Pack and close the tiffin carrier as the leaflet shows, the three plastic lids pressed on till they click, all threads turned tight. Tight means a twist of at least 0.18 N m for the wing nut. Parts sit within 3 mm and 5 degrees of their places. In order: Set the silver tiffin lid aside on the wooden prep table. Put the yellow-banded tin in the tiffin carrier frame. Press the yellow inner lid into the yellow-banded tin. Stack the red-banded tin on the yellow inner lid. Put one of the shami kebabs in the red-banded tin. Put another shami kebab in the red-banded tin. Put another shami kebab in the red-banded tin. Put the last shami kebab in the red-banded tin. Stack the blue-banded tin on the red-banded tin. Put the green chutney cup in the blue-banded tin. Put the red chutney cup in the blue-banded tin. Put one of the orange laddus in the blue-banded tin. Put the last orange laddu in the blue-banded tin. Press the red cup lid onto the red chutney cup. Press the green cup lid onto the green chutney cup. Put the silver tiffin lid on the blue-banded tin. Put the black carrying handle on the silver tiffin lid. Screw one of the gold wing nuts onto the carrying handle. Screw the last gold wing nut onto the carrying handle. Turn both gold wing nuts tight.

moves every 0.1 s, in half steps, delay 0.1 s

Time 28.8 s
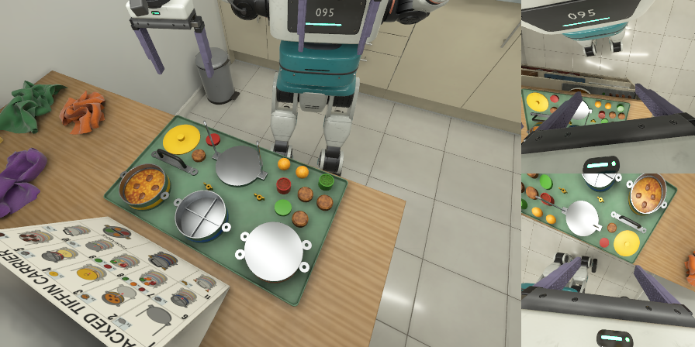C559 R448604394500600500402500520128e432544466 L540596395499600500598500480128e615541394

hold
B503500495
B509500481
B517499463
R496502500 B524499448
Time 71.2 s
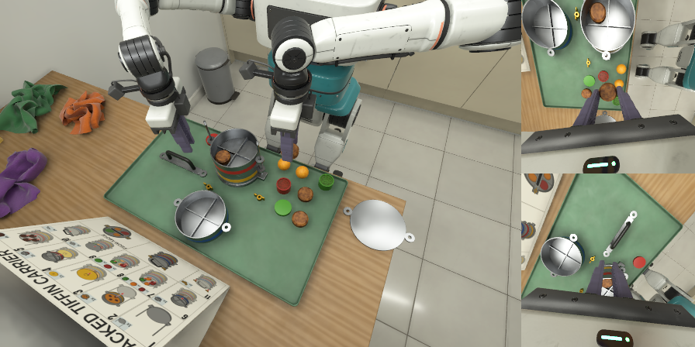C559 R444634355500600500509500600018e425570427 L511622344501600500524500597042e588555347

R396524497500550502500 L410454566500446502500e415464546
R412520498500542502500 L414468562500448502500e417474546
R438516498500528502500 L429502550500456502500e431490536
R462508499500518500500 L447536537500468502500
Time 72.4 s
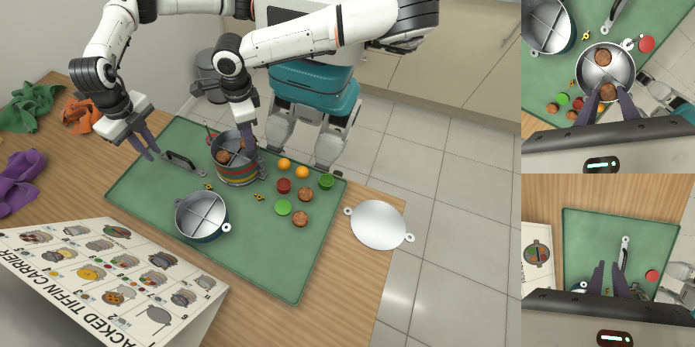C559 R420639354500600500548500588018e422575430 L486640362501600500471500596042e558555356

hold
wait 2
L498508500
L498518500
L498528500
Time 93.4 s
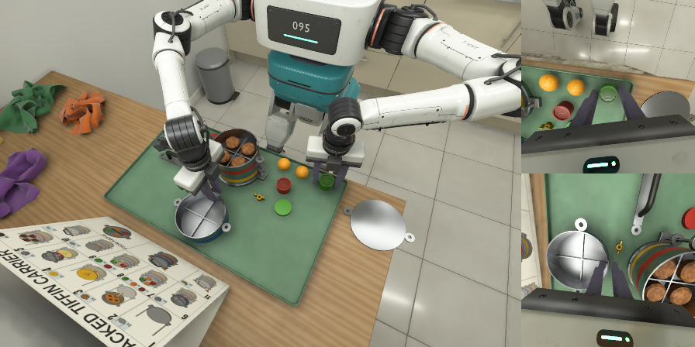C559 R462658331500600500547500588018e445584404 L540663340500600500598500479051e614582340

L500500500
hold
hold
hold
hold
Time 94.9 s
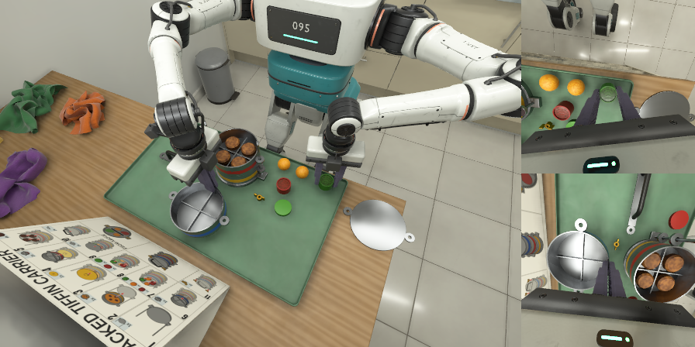C559 R462644332500600500547500588003e446577405 L540663340500600500598500479040e614582340

R536398569
R546414585e470436557
R551426597e470440561
R553434601e474450559
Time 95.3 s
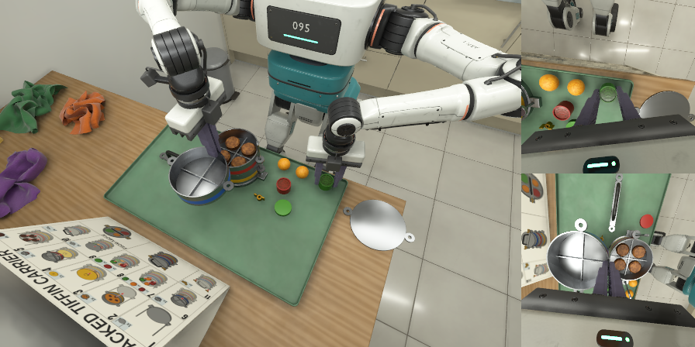C559 R469622346499600500547501588003e441563415 L540663340500600500598500479040e614582340

R553448599e479460553
R550468591e481470548
R538508571e481490534
R527542549e480506517 Le500494502
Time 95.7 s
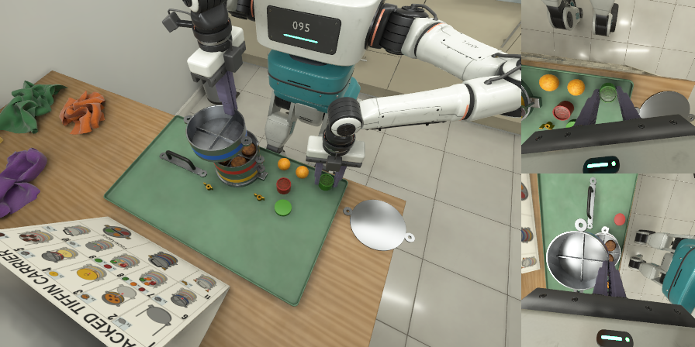C559 R480611367499600500547501588003e436554427 L540663340500600500598500479040e614582340

R513552524e484514504 L500500500
R506542508e488514500
R502524502e494510500
Re498502502
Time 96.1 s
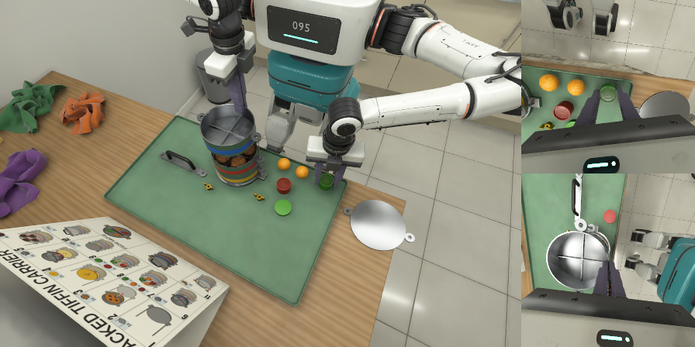C559 R484620374500600500547500588003e433556429 L540663340500600500598500479040e614582340

R500498498498500500500
R500498498
R500500500
R502502500
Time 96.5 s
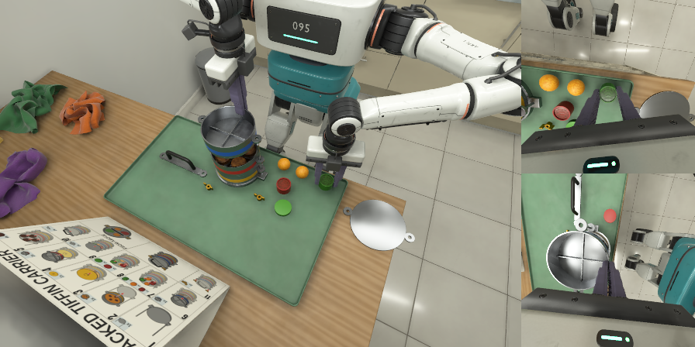C559 R484621373500600500547500588003e433556429 L540663340500600500598500479040e614582340

R502506500500502500500
R502508500
R500508500
R500508500
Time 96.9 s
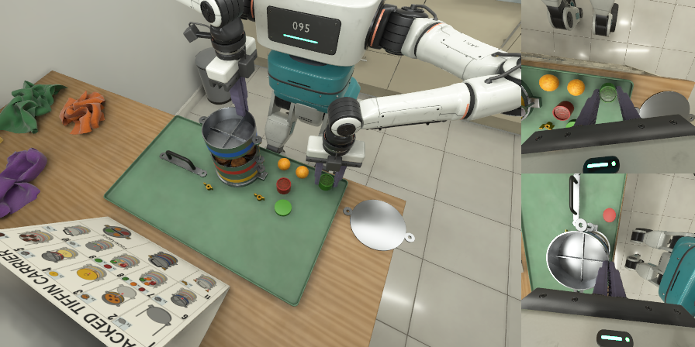C559 R484622374500600500548500588003e433557428 L540663340500600500598500479040e614582340

R500508500
hold
hold
hold
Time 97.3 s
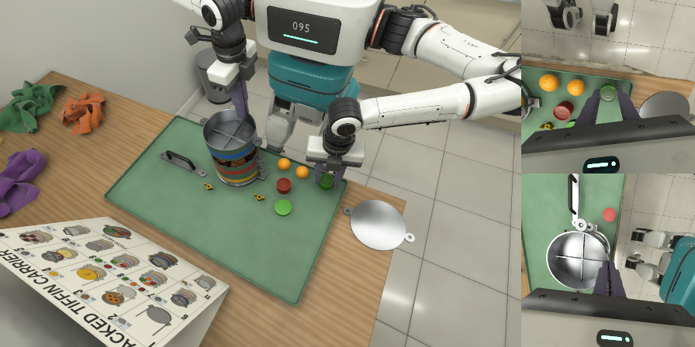C559 R484624374500600500548500588003e432557428 L540663340500600500598500479040e614582340

R500510500
R500522500
R500532500
R500534502
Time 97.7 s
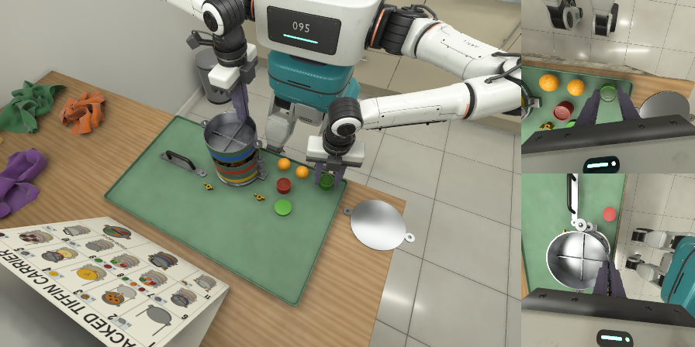C559 R484627374500600500548500588004e432558428 L540663340500600500598500479040e614582340

R500530500
R498518500500500498510
R500508500500500500509
hold
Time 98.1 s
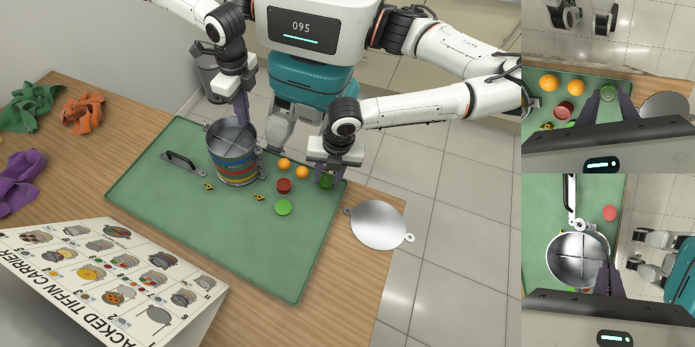C559 R484631374500600500548500588003e431561427 L540663340500600500598500479040e614582340

hold
hold
hold
hold
hold
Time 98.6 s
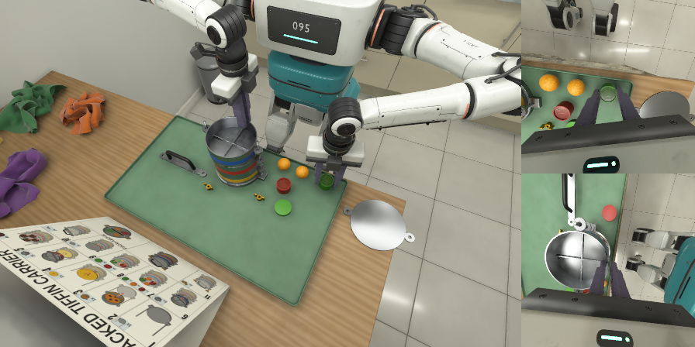C559 R484632374500600500548500588013e431561427 L540663340500600500598500479040e614582340

R500500500500500500487
hold
hold
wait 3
R500492500
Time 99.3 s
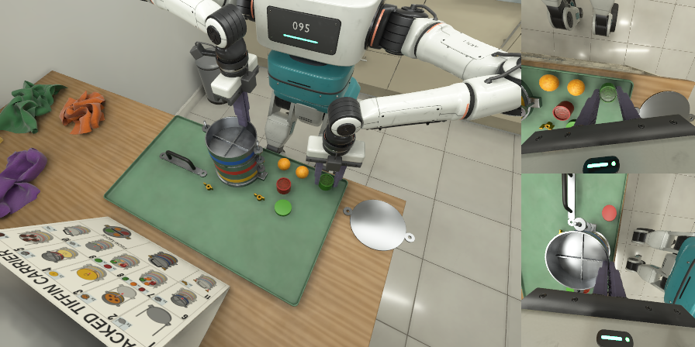C559 R484632374500600500548500588003e431561427 L540663340500600500598500479040e614582340

R500488500
R500488498
hold
R500498500
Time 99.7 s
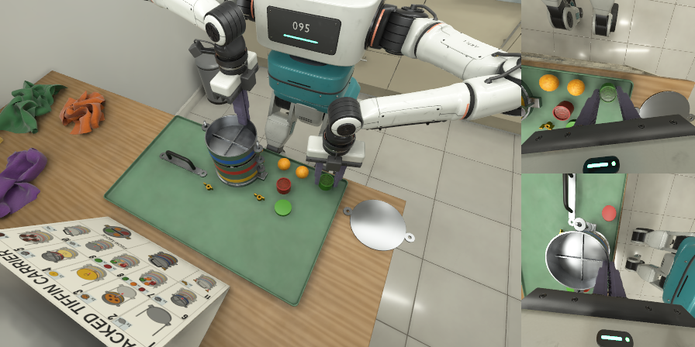C559 R484631374500600501548499588003e431561427 L540663340500600500598500479040e614582340

hold
R500500500498500500500
R500504500496502496500
R500508498492502494500
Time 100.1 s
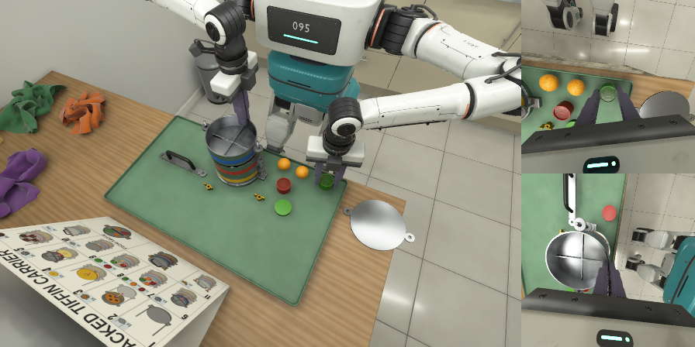C559 R484631374501600500548500588003e431561427 L540663340500600500598500479040e614582340

R500510498
R500510500498500498510
hold
R500502500
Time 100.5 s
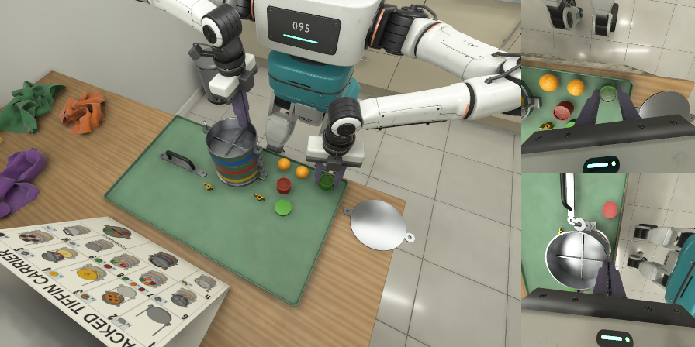C559 R484633374504600497549501587003e429562429 L540663340500600500598500479040e614582340

hold
hold
hold
hold
hold
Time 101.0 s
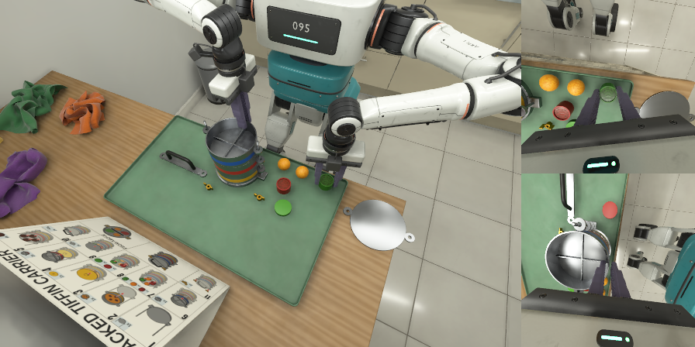C559 R484633373504600497549501587013e429562429 L540663340500600500598500479040e614582340

R500484500 L500484500
R500466500 L500462500
R496442504498494500500e506474514 L500430500
R490432510500486500540e503474520 L500402500500498500500
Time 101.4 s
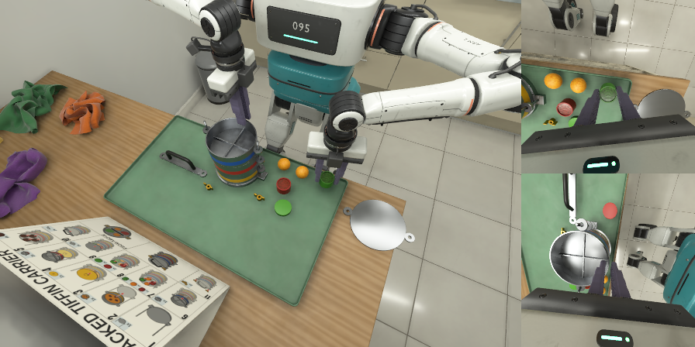C559 R484630373504600497549501587013e429561429 L540659340500600500598500479040e614580340

R477452523500466500540 L492382502500494500500
R463486535500444502540 L482376504500486498500e480446511
R449516549502426502529 L456388509500464498500e452438509
R438532556502414502500 L428408516500442500500e426436508
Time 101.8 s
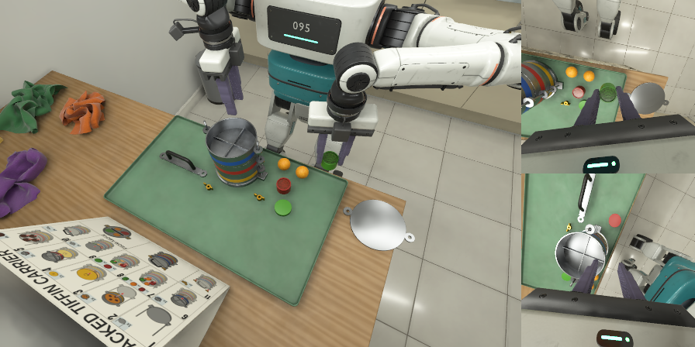C559 R478620379504600497518502598054e426560435 L537632340500600500599500488040e613571343

R436540560502408504500 L403438521500424500500e406442509
R436540560500406504500 L389460525500412500500e392448515
R436538558500406504500 L385474525500408500500e389456521
R436538558500406502500 L383476525498406502500e389462529
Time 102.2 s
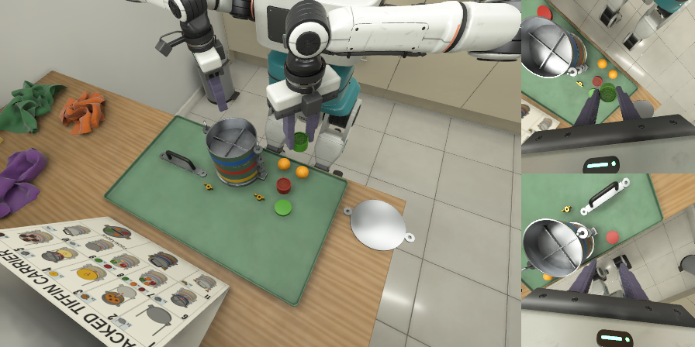C559 R466628391503600500460501592055e415570447 L519620345501600500593499537040e593558345

R438540558500406502500 L383478525498406502500e391470537
R440544556500412502500 L383478525498406502500e389478547
R453556543500430504500 L383478525498406502500e388488555
R469566529500452502500 L387482525498408502500e388500561
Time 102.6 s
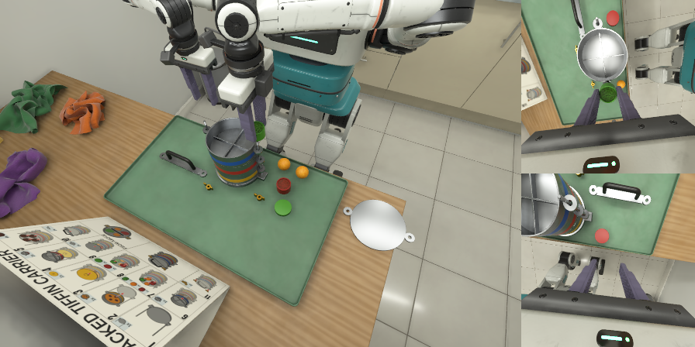C559 R451638404501600500408501540055e408581463 L491614351501600501538499592040e568551354

R486558516500474502500 L397502521498416502500e398514555
R494542506 L411526518498428502500
R498522500500498500500 L440556512498448502500
L464572505500470502500
